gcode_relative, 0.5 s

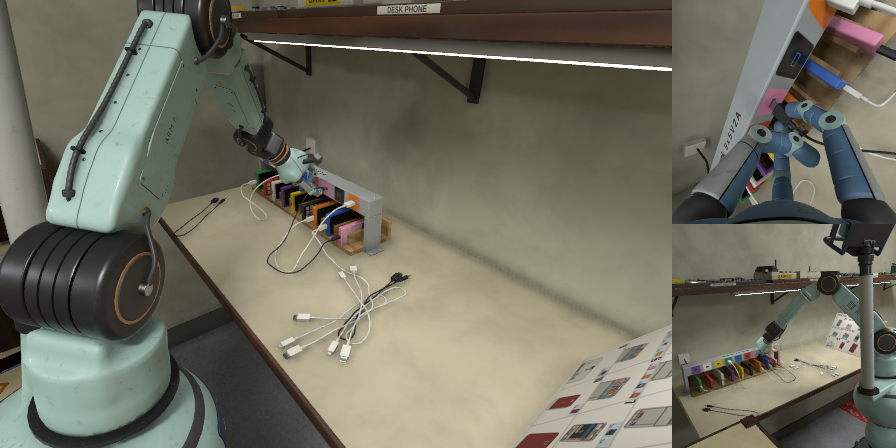R 536 369 138, 69 0 -72, -72 3 -69, 22, tips 0 29 103, 14 3 147, -14 3 147. Base. Camera -15 -441 536, 54 70 -46, 80 -60 1

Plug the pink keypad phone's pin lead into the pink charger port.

G91 G1 X3.8 Y3.6 Z-4.2 A0.0 B0.0 C0.0 S7.3
